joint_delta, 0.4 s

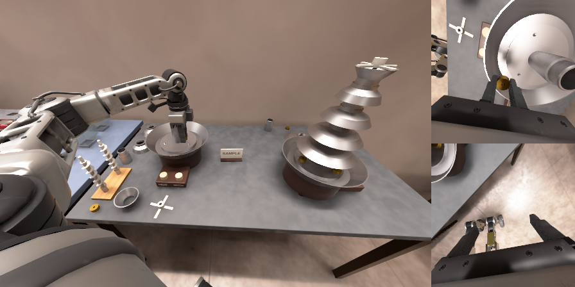R joints 128 66 -111 109 -71 98 -138, 388 -309 307, 0 0 -100, 0 -100 0, 110. L joints 77 69 -71 94 -94 97 145, 443 393 194, 0 -1 -100, 86 51 -1, 25. Torso joints 355. Base. Head 31 38. Camera 113 45 521, 67 41 -61, 52 -85 0

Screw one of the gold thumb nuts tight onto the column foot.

R500501500500500500500500 L493432492356464475453475 B500500500
